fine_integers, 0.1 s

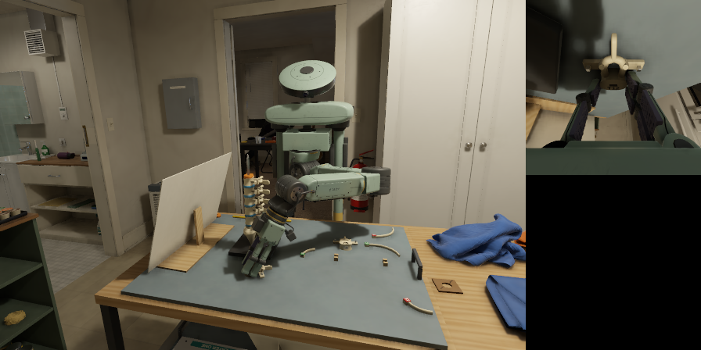R 790 -79 901, 27 -45 -85, 86 51 0, 41. Base. Camera 1518 190 1355, -93 -28 -24, -28 96 -4
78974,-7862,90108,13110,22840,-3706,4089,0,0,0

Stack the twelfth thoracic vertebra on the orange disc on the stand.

78886,-7816,91208,13111,22847,-3703,3307,3,-2,0
